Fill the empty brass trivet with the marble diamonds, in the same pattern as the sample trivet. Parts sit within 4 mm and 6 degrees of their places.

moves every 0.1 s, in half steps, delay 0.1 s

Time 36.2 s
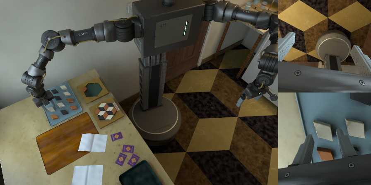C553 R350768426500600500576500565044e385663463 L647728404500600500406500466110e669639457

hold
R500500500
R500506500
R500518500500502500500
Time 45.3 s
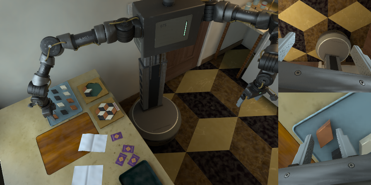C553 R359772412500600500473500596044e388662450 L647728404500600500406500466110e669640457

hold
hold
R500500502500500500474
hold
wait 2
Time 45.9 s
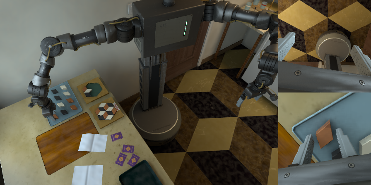C553 R358773412500600500473500596041e388662450 L647728404500600500406500466110e669640457

hold
hold
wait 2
R500486500
R502472500500502500500
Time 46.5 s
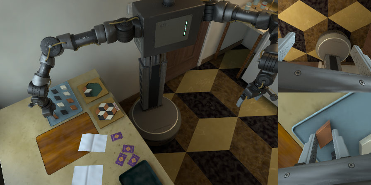C553 R358773412500600500473500596029e388662450 L647728404500600500406500466110e669640457

R511466510500510500500
R523470520500522500500
R536482533500532500500
R548494543500536500500
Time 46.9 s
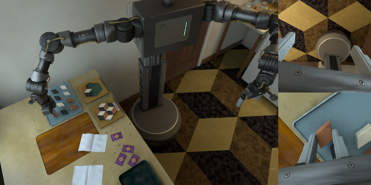C553 R361766414499600500483500599029e386659459 L647728404500600500406500466110e669640457

R557500551500538498500
R561498553500538498500
R563494555500538498500
R562494557500538500500e496500568
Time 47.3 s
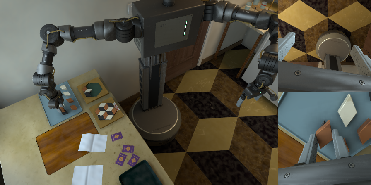C553 R372766423500600500507500600029e385658469 L647728404500600500406500466110e669640457

R562494557500538500500e498506568
R562496557500538498500e501504563
R562496557500540498500
R562498557502540498500
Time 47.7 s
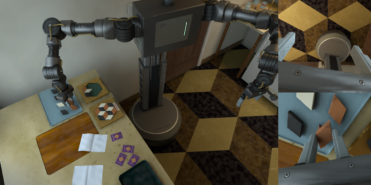C553 R385765434499600499534501594029e385658483 L647728404500600500406500466110e669639457

R562500557502538500500
R562500557500538500500
R562502557500538498500e510508546
R562502557500538498500e508508546
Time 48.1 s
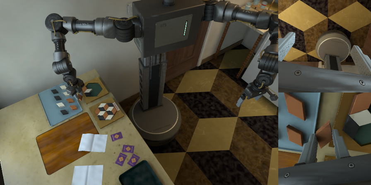C553 R398765446499600500558501581029e386658493 L647728404500600500406500466110e669639457

R557504551500538500500e509512536
R550506544500538500500
R538508534500532498500
R525506522500524498500
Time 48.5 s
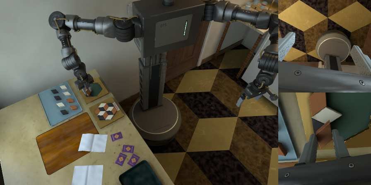C553 R411766457499600500580501560029e388660502 L647728404500600500406500466110e669639457

R512504512502514500500
hold
hold
hold
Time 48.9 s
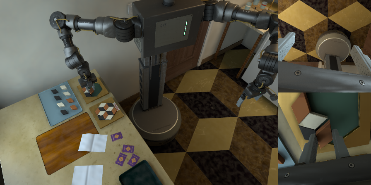C553 R413767459500600500585500552029e388660502 L647728404500600500406500466110e669639457

R500508500
R500516500
R498518500
R496516499
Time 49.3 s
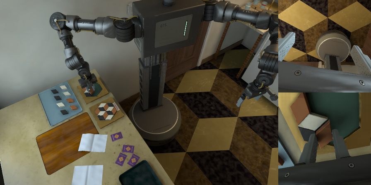C553 R413768460499600500585500553029e388662501 L647728404500600500406500466110e669640457

R496512499
R498508500
hold
hold
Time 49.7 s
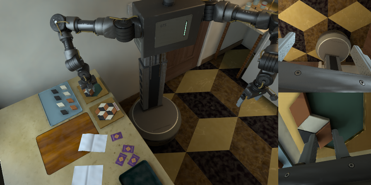C553 R412771459500600500585500553029e388663501 L647728404500600500406500466110e669639457

R500500500
hold
hold
R500500500500500500510
R500500500500500500506
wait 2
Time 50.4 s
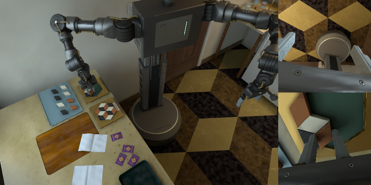C553 R412771459500600500585500553031e388663501 L647728404500600500406500466110e669639457

R500494500500500500505
R500484500
R492480501500500500509
R477484503500496500500
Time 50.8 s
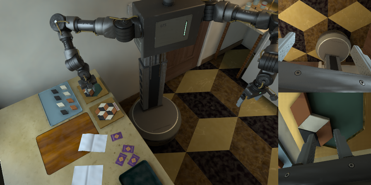C553 R412770459500600500585500553040e388662501 L647728404500600500406500466110e669639457

R455490504500494500500e506490527
R431492504498494500500
R415494504498494500500
R402494506500492500500
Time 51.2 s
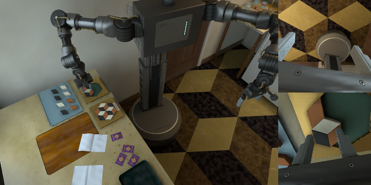C553 R404767460500600500583500555044e389659506 L647728404500600500406500466110e669639457

R400494504500492500500
R400496504500494500500e500494500
R398498506500494500500
R400500506500492502500
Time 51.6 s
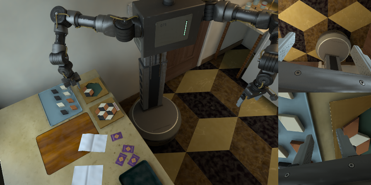C553 R384766461500600500580500560044e389656507 L647728404500600500406500466110e669639457

R398502506500492502500
R400504504500492502500
R404506504500494502500
R413506504500494502500
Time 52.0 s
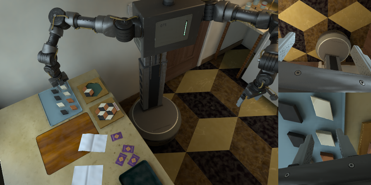C553 R363766463500600500577500564044e388656502 L647728404500600500406500466110e669639457

R429506504500494500500
R447508503500494500500
R469508502500496502500
hold
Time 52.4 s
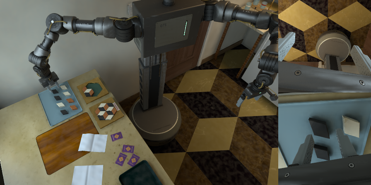C553 R348768464501600500574500567044e386658493 L647728404500600500406500466110e669639457

hold
hold
R500498500
R500502500
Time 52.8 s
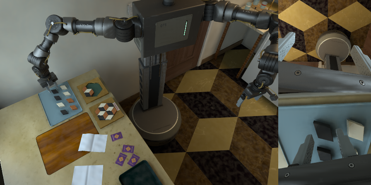C553 R346768464500600500574500568044e386659492 L647728404500600500406500466110e669639457

R498512500
R498522498
R498520498500498500500
R500512500
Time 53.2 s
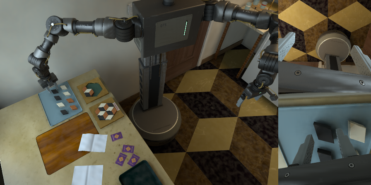C553 R346771464500600500574500568044e385661491 L647728404500600500406500466110e669639457

hold
hold
R502500502500500500474
R500500500
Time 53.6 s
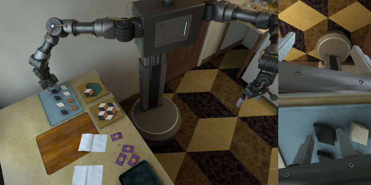C553 R346772464500600500573500568044e385662491 L647728404500600500406500466110e669639457

R500500500
hold
hold
hold
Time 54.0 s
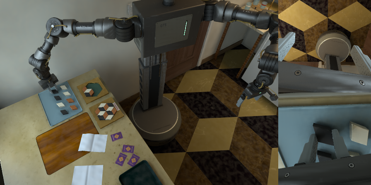C553 R346772464500600500573500568029e385662491 L647728404500600500406500466110e669639457

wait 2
R500486500
R502472500
R518468503500504500500
R538472505500506500500e506478539
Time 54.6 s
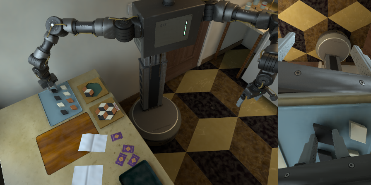C553 R346770464500600500573500568029e385660492 L647728404500600500406500466110e669639457

R563482509500506500500e510484556
R583492512500508500500
R599494514500508498500
R607492515500508498500
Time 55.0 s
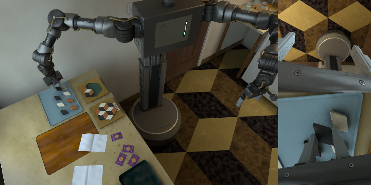C553 R357766465499600500576501565029e388656502 L647728404500600500406500466110e669640457

R609492514500508498500
R611494514500508498500
R609498516500508498500e514502540
R607502515500508498500e513512534
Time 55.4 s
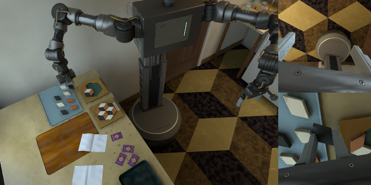C553 R382764468499600500580500560029e392654514 L647728404500600500406500466110e669639457

R599504514500508500500
R587506512500508500500
R567506510500508498500
R546510505500506498500
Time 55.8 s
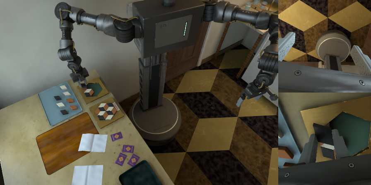C553 R400765470499600500583501555029e393656517 L647728404500600500406500466110e669640457

R524508501
hold
hold
hold
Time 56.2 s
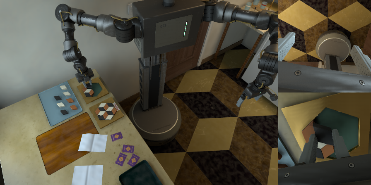C553 R406767471500600500585500553029e393657516 L647728404500600500406500466110e669640457

hold
R500508502
R500516502
R498520498
R496516497
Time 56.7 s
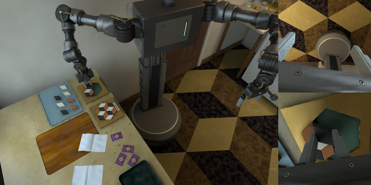C553 R406768471500600500585500553029e393659516 L647728404500600500406500466110e669640457

R498512498
R498508500
hold
hold
